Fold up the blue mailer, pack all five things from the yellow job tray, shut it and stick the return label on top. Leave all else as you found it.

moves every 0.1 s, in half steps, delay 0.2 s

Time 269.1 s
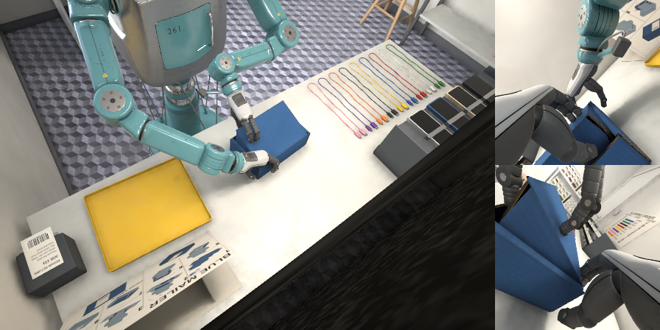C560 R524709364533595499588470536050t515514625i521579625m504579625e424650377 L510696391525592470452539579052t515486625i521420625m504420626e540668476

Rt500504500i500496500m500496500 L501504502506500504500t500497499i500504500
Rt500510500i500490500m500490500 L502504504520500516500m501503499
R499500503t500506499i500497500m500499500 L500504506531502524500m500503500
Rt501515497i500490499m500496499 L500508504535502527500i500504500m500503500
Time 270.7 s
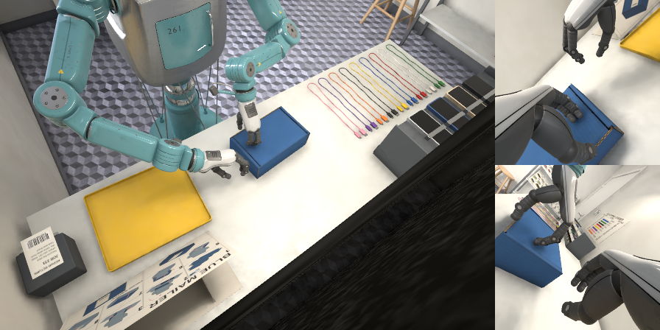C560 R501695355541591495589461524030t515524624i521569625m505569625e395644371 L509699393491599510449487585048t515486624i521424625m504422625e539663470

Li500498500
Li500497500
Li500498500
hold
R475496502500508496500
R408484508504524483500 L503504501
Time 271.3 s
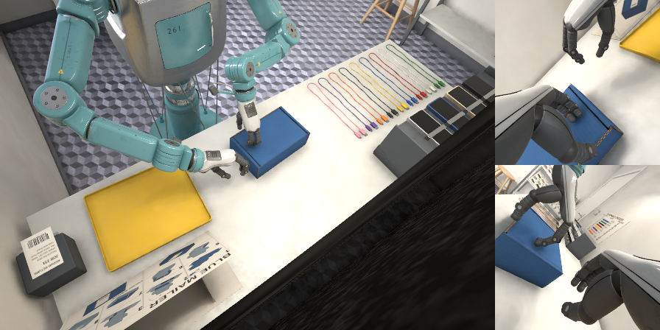C560 R501695355541591495589461524030t515524624i521569625m505569625e395644371 L509699393491599510449487585050t515486624i521421625m504421625e539663470

R364478511505534474500 L503498501
R376480508502530478500 L501484502502500499500m500497500
R411488504500524485500 L503468501m501498500
R429494501501520487500 L504460500500502500500m501500500
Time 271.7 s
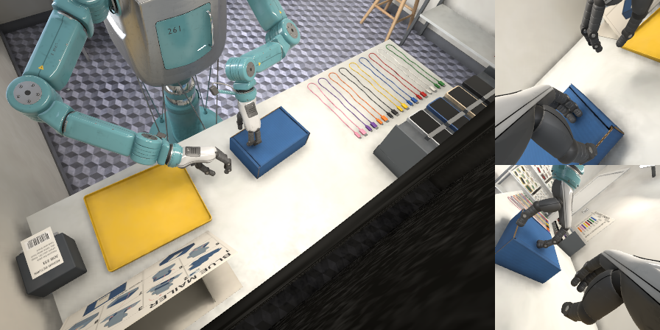C560 R482691356550586489586450509030t515524624i521569625m505569625e369642378 L509698393491599510449487585050t515486624i521421625m504420626e539662470

R435496499501518487500 L510468502500512500500m500501500
R442498496500516489500 L519478503497520499500
R450500495499516492500 L525486507497526499500m500501500
R453500496499516492500 L526488506497528499500
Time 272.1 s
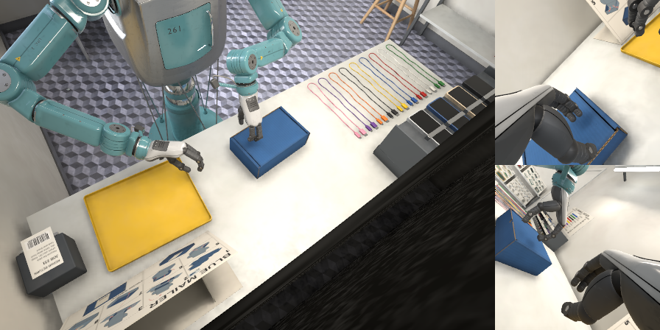C560 R467690356556581481582442496030t515524624i521569625m505569625e355645388 L511691394492599511453487587050t515486624i521421625m504420625e542660471

R448500495499516492500 L524488505497528499500
R442502491499518492500 L526490506496532500500
R436504487496522491500 L532494509496536500500
R432504487495524489500 L537496511495538498500
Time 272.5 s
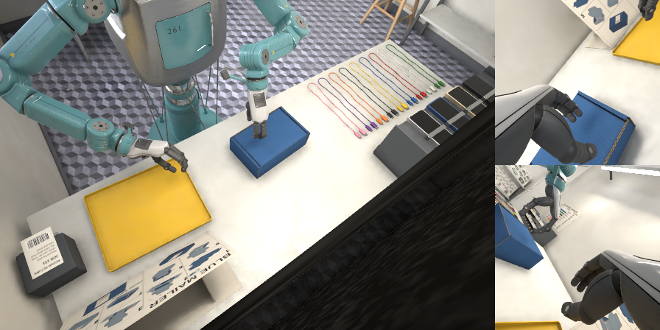C560 R457689355558577474577438488030t515524624i521569625m505569625e346650399 L516689395495599509472490595050t515486624i521421625m504420625e548658476

R424504484495528489500 L541496511495542498500
R404506477496536486500e480554614 L550494512495554498500
R387508473495542483500e495562634 L561494516494564496500
R376510473492544482500e516568638 L563494517492570497500
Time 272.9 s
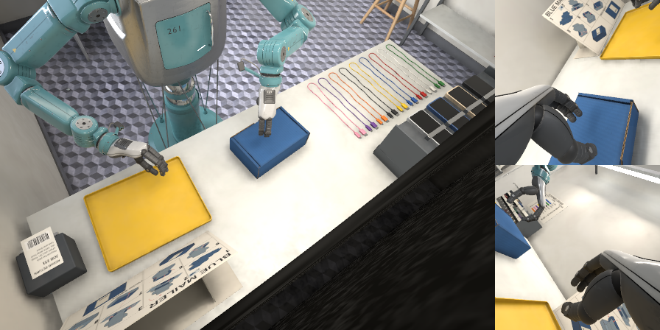C560 R442690351558571461569431476030t515524624i521569625m505569625e340660420 L524688397499600507502493600050t515486624i521421625m504420625e555655484

R376508473492546482500e537566625 L563494517490572498500
R380510472495546483500e551562607 L565494516492572497500
R381510469495544483500e560556581 L561492516492566497500
R383512464493540483500e560550551 L549496514494554496500
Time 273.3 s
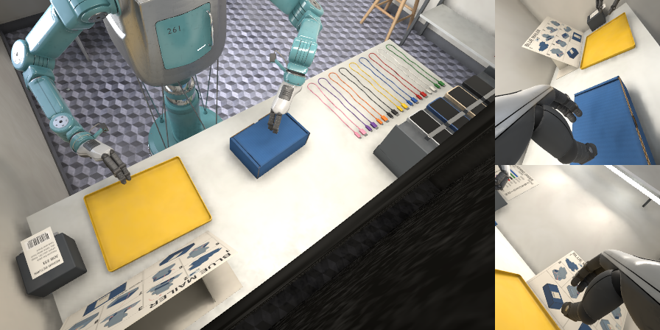C560 R415691345551562440549422460030t515524624i521569625m505569625e346673446 L538686400503600500549498587050t515486624i521421625m504420625e560651489

R385516459494534485500e555544523 L534496510495540498500
R389524451495528489500 L517498504497522499500
R393528445499520492500
R398534436
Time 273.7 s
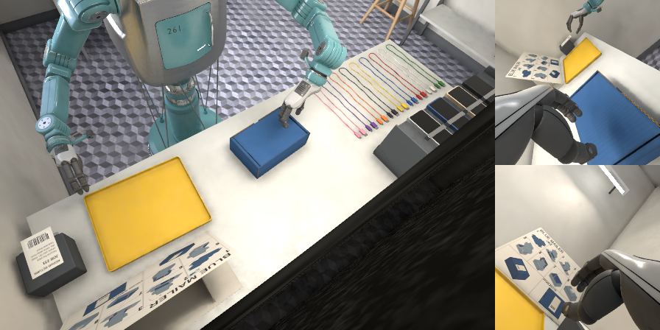C560 R390693337540555426528416453030t515524624i521569625m505569625e357682452 L547685403504600494576501564050t515486624i521421625m504420625e561649488

R406534435499504498500
R422530443
R445522460
R472510479
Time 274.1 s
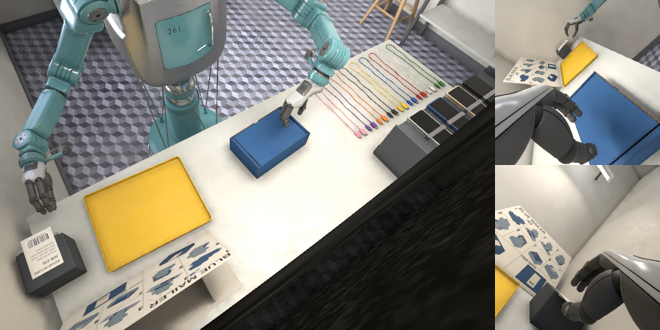C560 R370700324537552423522415452030t515524624i521569625m505569625e359683437 L547685403504600494577501564050t515486624i521421625m504420625e561648488

hold
hold
R506502484
R513502469501502502500
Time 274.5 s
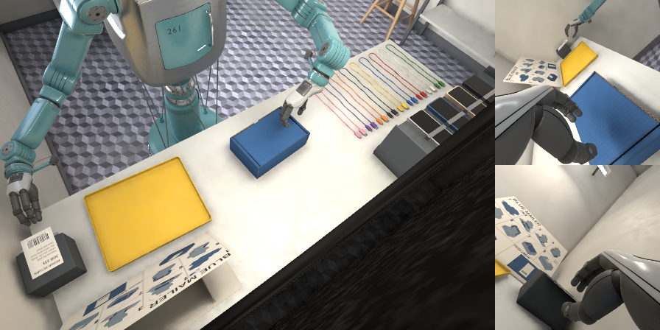C560 R364702320536553423522415452030t515524624i521569625m505569625e358683433 L547685403504600494577501564050t515486624i521421625m504420625e561648488

R518500460
R519500462
R518500464
R515500468
